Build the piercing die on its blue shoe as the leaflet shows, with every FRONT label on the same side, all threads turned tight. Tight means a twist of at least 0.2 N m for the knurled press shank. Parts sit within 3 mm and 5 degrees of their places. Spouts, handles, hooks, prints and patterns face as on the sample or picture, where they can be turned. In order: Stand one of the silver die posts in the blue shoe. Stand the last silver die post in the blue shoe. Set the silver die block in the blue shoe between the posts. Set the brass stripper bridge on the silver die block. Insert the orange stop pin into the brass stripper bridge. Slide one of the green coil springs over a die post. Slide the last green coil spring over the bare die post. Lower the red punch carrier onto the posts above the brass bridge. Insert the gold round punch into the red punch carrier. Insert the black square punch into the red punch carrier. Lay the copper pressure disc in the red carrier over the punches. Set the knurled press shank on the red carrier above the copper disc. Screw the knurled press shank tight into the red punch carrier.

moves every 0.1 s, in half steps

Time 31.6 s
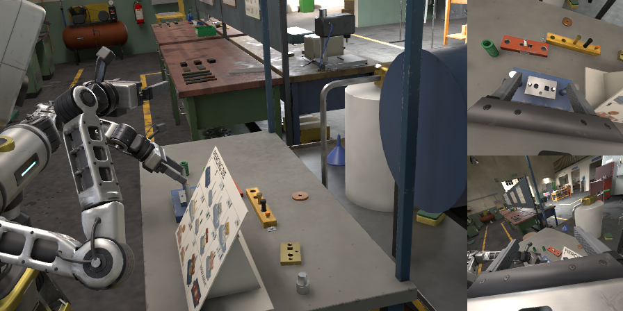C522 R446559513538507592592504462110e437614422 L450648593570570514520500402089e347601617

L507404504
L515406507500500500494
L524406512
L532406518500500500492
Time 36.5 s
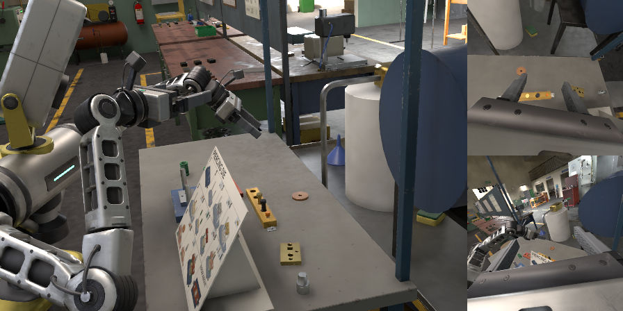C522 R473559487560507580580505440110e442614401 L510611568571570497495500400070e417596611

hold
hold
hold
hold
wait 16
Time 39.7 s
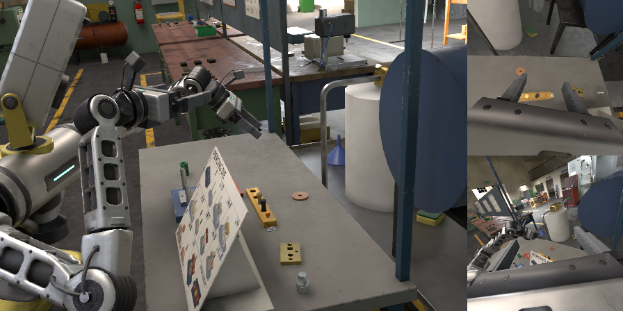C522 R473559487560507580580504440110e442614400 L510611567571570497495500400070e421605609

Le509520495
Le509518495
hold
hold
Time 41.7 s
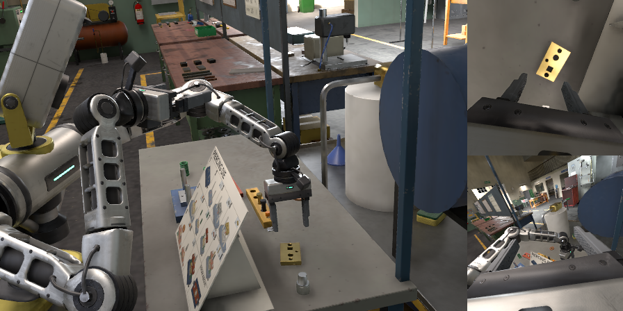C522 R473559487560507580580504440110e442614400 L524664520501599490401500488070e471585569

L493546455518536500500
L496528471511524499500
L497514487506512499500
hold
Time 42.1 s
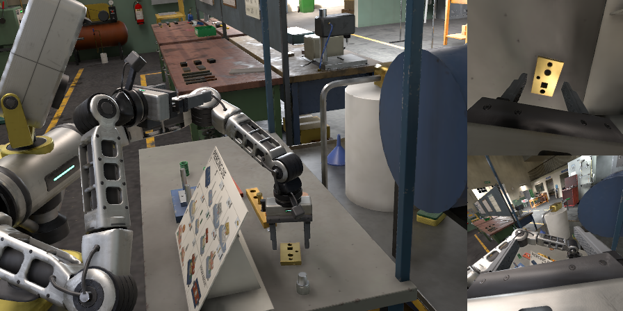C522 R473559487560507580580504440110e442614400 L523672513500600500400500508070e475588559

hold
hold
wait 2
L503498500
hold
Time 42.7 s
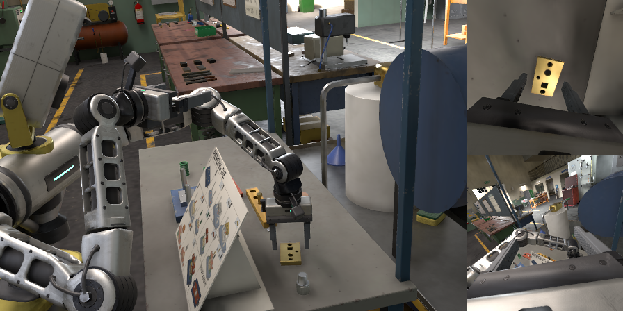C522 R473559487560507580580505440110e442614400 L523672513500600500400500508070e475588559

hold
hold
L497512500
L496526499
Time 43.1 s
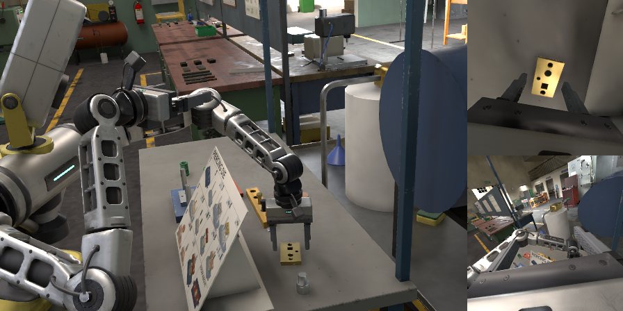C522 R473559487560507580580505440110e442614400 L523673513500600500400500508070e475588559

L496528499
L497522500
L500512500
L500506500
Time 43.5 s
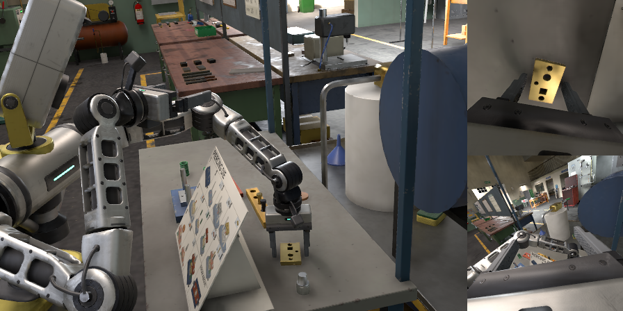C522 R473559487560507580580505440110e442614400 L522677513500600500400500508070e476591559

hold
L500500500500500500460
L500498500500500500460
L500498500500500500460
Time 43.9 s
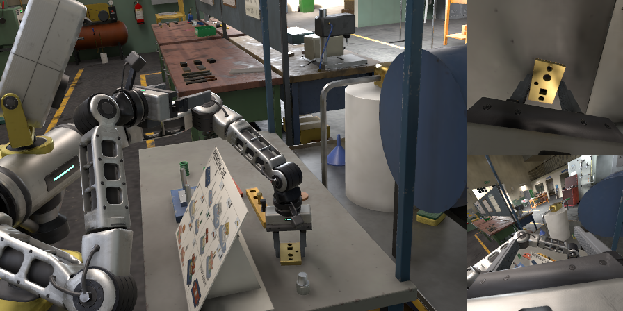C522 R473559487560507580580505440110e442614400 L522677513500600500400500508052e476591558

L500498500500500500490
L500498500500500500490
L500498500500500500490
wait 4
L500480500500498500500e500486500
L499458502500496500500e497470503
L498432506500488500500
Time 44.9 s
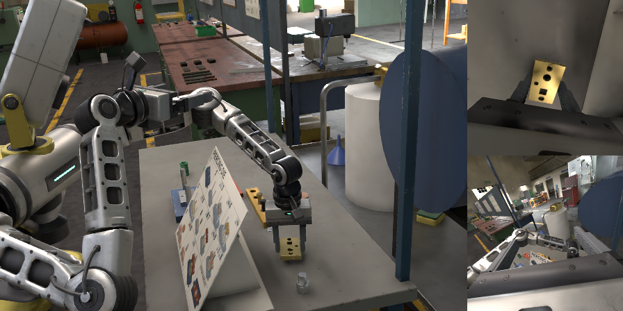C522 R473560487560507580580505440110e442614400 L522672514500600500400500505052e475588559

L496418515500476500500
L494424523500460500500
L490440531500448500500
L489454535499442502500
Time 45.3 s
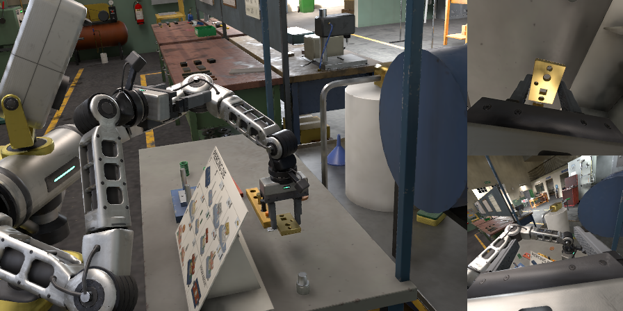C522 R473559487560507580580505440110e442614401 L521657519500600500404500473052e472580565

L491460534499442502500e482494537
L489462532500442500500
L489462532501442498500
L489462535500442500500
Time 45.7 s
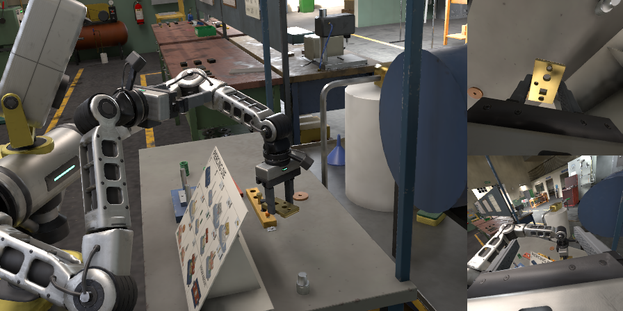C522 R473559487560507580580505440110e442614401 L519650526500600500421500438052e467577573

L489462535500440500500
L489462532500440500500
L489462532502442501500e480498528
L489462535502442501500
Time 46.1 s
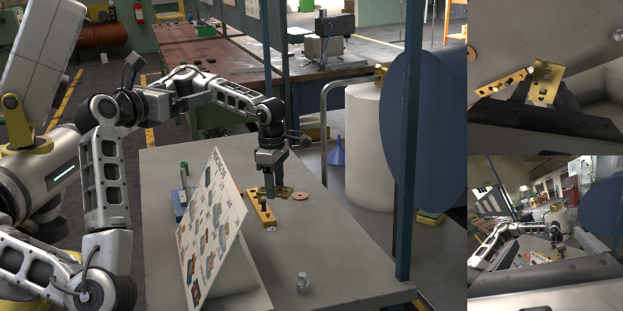C522 R473559487560507580580505440110e442614400 L516641534500600500461500408052e462575580

L489462535500442500500
L491462534500442500500
L489462532500442500500
L489462532500442500500
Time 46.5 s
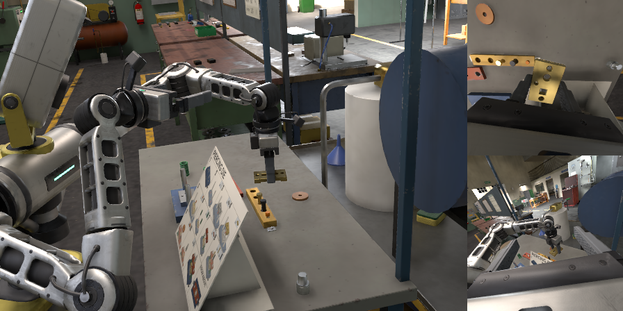C522 R473559487560507580580505440110e442614400 L514634542500600500505500400052e457574585

L491462534500442500500
L490464531500446500500
L490468528500450500500e480490515
L492474522500462500500
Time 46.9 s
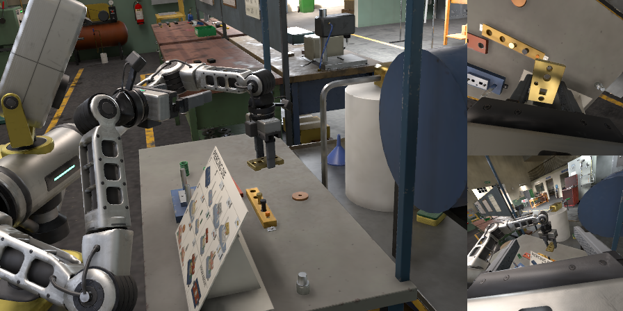C522 R473559487560507580580505440110e442614400 L512627549500600500543500410052e453573590

L496482515500476500500
L498490506500488500500
hold
hold
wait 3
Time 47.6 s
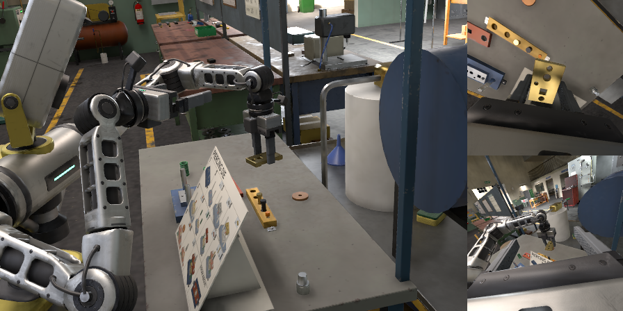C522 R473559487560507580580505440110e442614400 L511625550500600500550500414052e451573591

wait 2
B499500504
B498500517
B495500534
L497498503 B493500549
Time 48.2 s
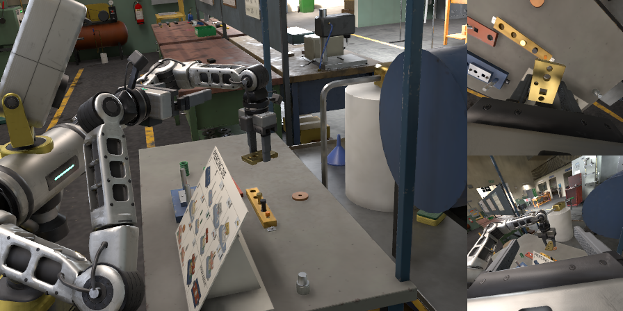C522 R472559492556507583583505444110e445614404 L507625557500600500554500416052e445573594

R497500503 B492500559
R497500503 L497496503 B491499563
B491499561
R498498499 L498496499 B493499553
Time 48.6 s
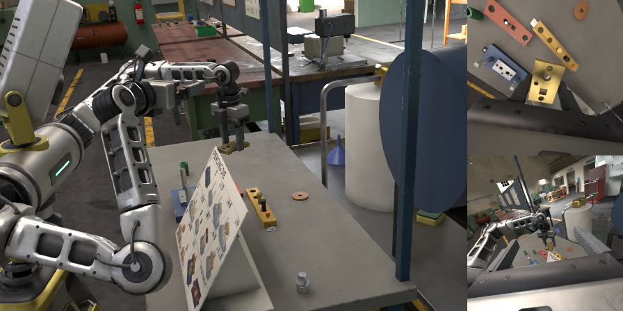C522 R465560510539507592592505460110e455614419 L488626581500600500569499428052e420573606

B495500539
R503500497 L503498497 B497500522
R501500496 L503496497
L504496495
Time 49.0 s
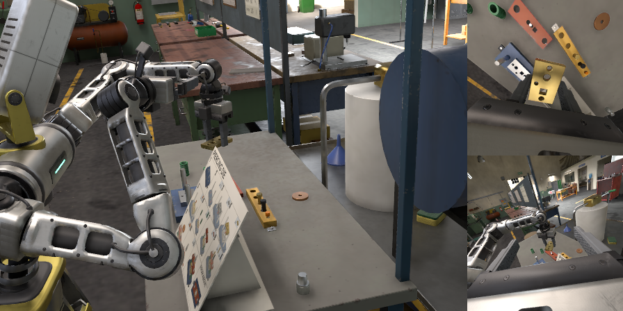C522 R461559517532507594594504468110e459614425 L478625589501600500575499433052e409573609

hold
hold
hold
L497496500
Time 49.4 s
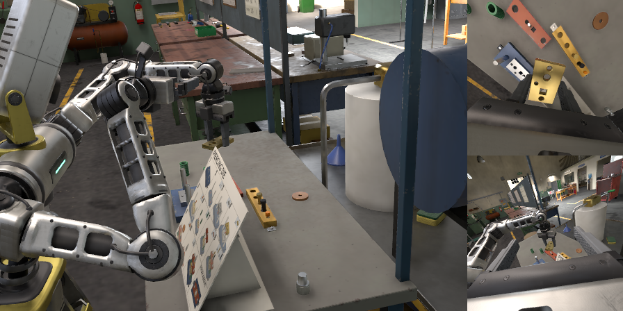C522 R462559517532507594594504467110e459614425 L479625588500600500574500433052e410573609

hold
hold
L489506501500490500500
L476520504500478500500
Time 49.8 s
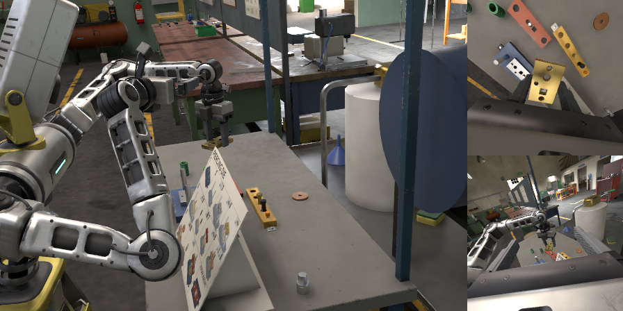C522 R462559517532507594594505467110e459614425 L478626589500600500576500435052e409573609

L461534507500466500500e467532522
L450542508500454500500e456542526
L443550510499448502500
L441552509499446502500
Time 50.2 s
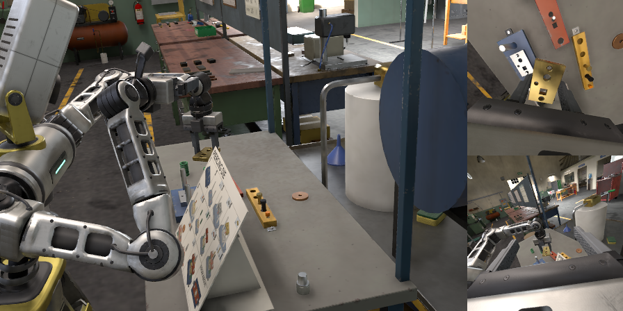C522 R462559517532507594594505467110e459614425 L470634590501600500591499458052e400581614

L440554508500444500500
L440554508500444500500
L444554509499450502500
L452554508499456502500
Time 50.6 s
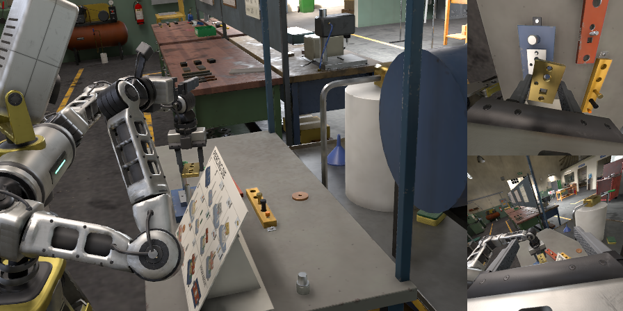C522 R462559517532507594594505467110e459614425 L457647592501600500600499499052e387591618

L468552505500470500500
L482548503502484501500
L493538502
L499528502500498500500
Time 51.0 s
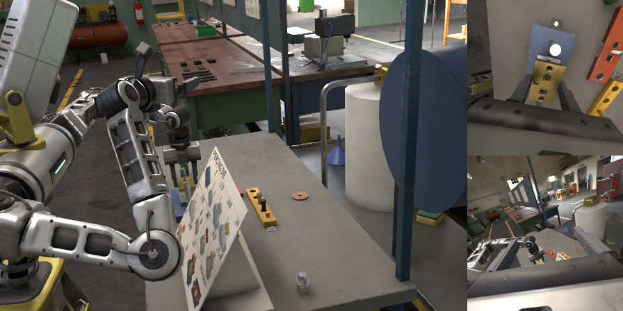C522 R462559517532507594594505467110e459614425 L450660593500600500598500519052e383594618

L500514500
hold
hold
hold
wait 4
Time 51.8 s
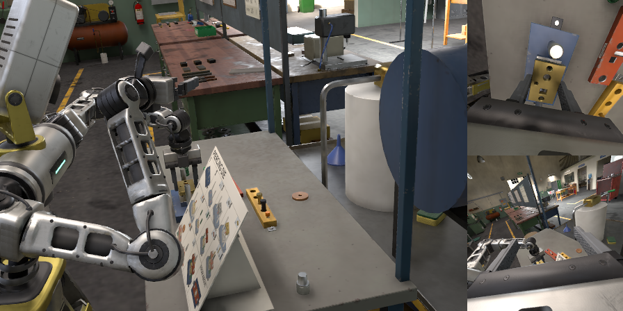C522 R462559517532507594594505467110e459614425 L450662593500600500598500519052e384594618

L501500498
L501504498
L498508499
L497508500
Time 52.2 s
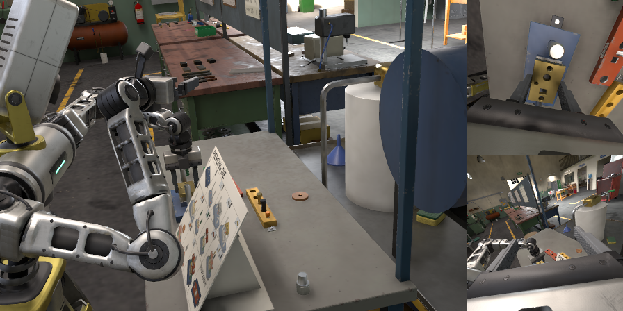C522 R462559517532507594594505467110e459614425 L451663593500600500598500519052e384594618

L499508502
L500508500
L501508498
L500508500
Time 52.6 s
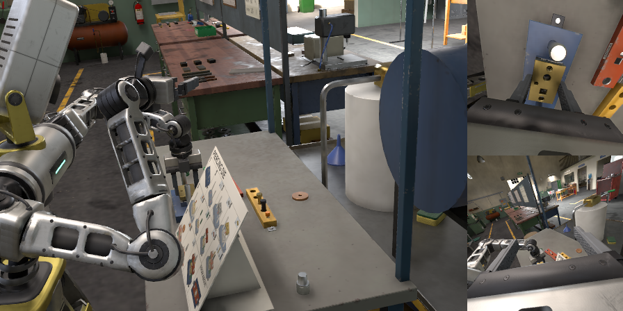C522 R462559517532507594594505467110e459614425 L450666593500600500598500519052e385594618

L500508500
L500508500
hold
hold
hold
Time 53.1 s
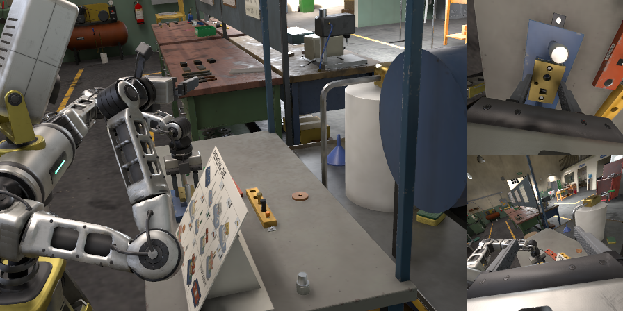C522 R462559517532507594594504467110e459614425 L450667593500600500598500519052e385594618

L500502500498498499510
L500502500498500499509
hold
L500500500500500500500
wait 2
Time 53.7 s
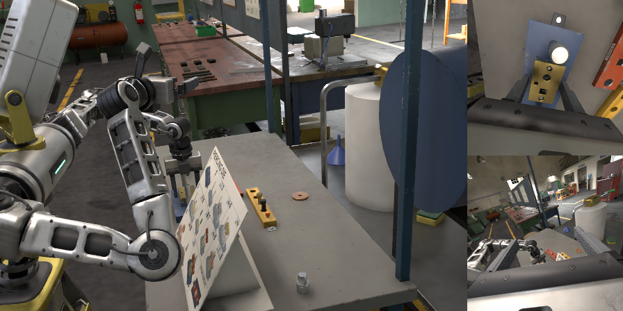C522 R462559517532507594594505467110e459614425 L450667593500600499598500519061e385594618

hold
hold
L500480500
L504460501502502501500
L522456508504520501500
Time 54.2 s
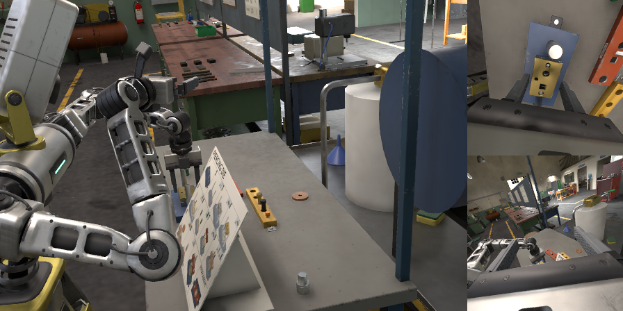C522 R462559517532507594594504467110e459614425 L451662594500600500599500517061e384594618

L546462517510540500500
L562476522516550500500
L568490524518556500500e559480491
L571494527517560498500
